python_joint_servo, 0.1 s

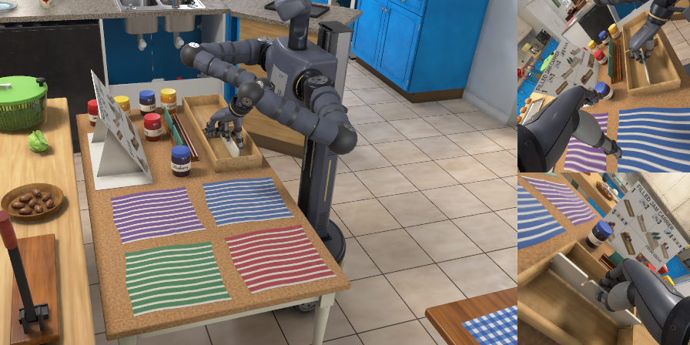R joints 95 -3 -98 128 55 -109 125, 342 65 72, 12 -4 -99, 99 3 12, 0, tips 16 38 124, 22 52 126, 2 51 125, -13 50 122, -27 49 109. L joints 81 75 -57 103 117 -86 -37, 450 320 212, 0 0 -100, -35 94 0, 96, tips 15 12 123, 21 -106 124, 4 -106 125, -13 -107 122, -28 -104 102. Torso joints 580. Base. Camera 1034 1752 1035, -37 -77 -52, -91 41 5
right.servo_j([1.662, -0.044, -1.718, 2.241, 0.965, -1.907, 2.185])
right.gripper.move(0.000)
right.move_thumb(0.016, 0.038, 0.124)
right.move_index(0.022, 0.052, 0.126)
right.move_middle(0.002, 0.051, 0.125)
right.move_ring(-0.013, 0.050, 0.122)
right.move_little(-0.027, 0.049, 0.109)
left.servo_j([1.420, 1.311, -0.990, 1.806, 2.046, -1.495, -0.644])
left.gripper.move(0.096)
left.move_thumb(0.015, 0.012, 0.123)
left.move_index(0.021, -0.106, 0.124)
left.move_middle(0.004, -0.106, 0.125)
left.move_ring(-0.013, -0.107, 0.122)
left.move_little(-0.028, -0.104, 0.102)
torso.move(0.580)
base.move(0.000, 0.000, 0.000)

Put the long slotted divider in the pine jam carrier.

right.servo_j([1.633, -0.041, -1.723, 2.238, 0.937, -1.921, 2.176])
right.move_thumb(0.016, 0.067, 0.111)
right.move_index(0.019, 0.031, 0.115)
right.move_middle(0.005, 0.041, 0.120)
right.move_ring(-0.013, 0.048, 0.121)
right.move_little(-0.028, 0.050, 0.109)
left.servo_j([1.421, 1.309, -0.990, 1.804, 2.045, -1.496, -0.644])
